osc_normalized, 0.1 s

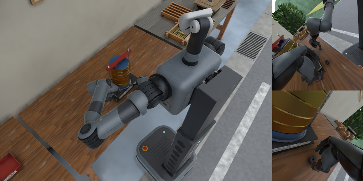R 395 -46 51, 0 -2 -100, 70 -72 1, 39, tips 17 19 124, 26 74 125, 6 75 125, -15 75 121. L 385 208 172, -1 -2 -100, -8 100 -2, 41, tips 17 -18 124, 26 -75 125, 6 -75 125, -15 -76 121. Base. Camera -255 582 1274, 43 -38 -82, -66 -75 0

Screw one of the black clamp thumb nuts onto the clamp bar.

[0.000, 0.000, 0.000, 0.000, 0.000, 0.000, 0.18, 0.000, 0.000, 0.000, 0.000, 0.000, 0.000, 0.000, 0.000, 0.000, 0.000, 0.000, 0.000, -0.028, 0.010, -0.128, 0.003, -0.003, -0.104, 0.15, 0.000, 0.000, 0.000, 0.000, 0.000, 0.000, 0.000, 0.000, 0.000, 0.000, 0.000, 0.000, 0.000, 0.000, 0.000]
